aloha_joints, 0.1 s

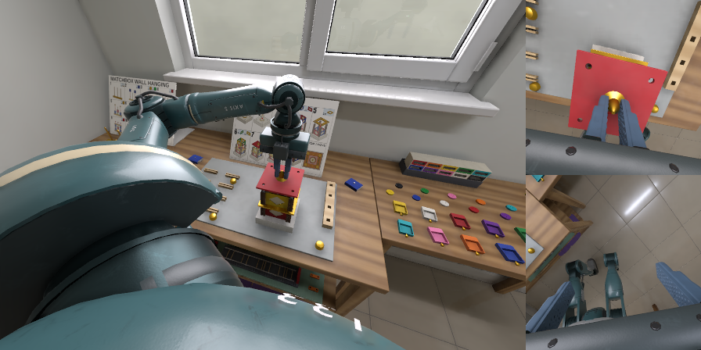R joints 144 48 -113 110 -52 97 -123, 361 -208 382, 0 0 -100, 0 -100 0, 110. L joints 73 72 -64 120 -90 101 77, 379 315 192, 0 0 -100, 50 -86 0, 15. Torso joints 335. Base. Head 48 42. Camera 85 63 530, 49 56 -67, 75 -66 0
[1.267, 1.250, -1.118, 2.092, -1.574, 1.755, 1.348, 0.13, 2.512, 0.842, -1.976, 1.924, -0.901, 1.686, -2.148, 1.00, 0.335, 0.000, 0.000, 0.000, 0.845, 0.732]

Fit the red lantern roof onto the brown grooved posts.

[1.254, 1.259, -1.120, 2.101, -1.582, 1.734, 1.348, 0.00, 2.512, 0.842, -1.977, 1.924, -0.901, 1.686, -2.148, 1.00, 0.335, 0.000, 0.000, 0.000, 0.845, 0.732]
